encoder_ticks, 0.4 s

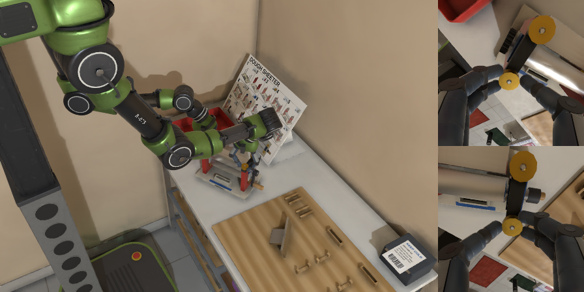R joints 2 20 67 32 -111 55, 543 -181 151, 1 0 -100, 63 -78 0, 21, tips 0 -20 145, 12 18 146, -12 19 146. L joints -30 2 91 9 -54 166, 472 -23 151, -1 0 -100, 75 -66 -1, 22, tips 0 20 145, 12 -18 147, -12 -19 147. Torso joints 830. Base. Camera -94 -996 1223, 39 61 -69, 84 -55 0
2068,2276,2807,2410,780,2669,21,0,-20,145,12,18,146,-12,19,146,1704,2066,3083,2149,1438,3940,22,0,20,145,12,-18,147,-12,-19,147,830,0,0,2048

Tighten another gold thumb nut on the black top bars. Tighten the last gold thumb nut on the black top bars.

2082,2243,2854,2470,870,2840,2,0,1,136,12,2,140,-12,3,141,1732,2075,3071,2303,1383,3678,2,0,-3,135,12,-2,140,-12,-4,140,830,0,0,2048
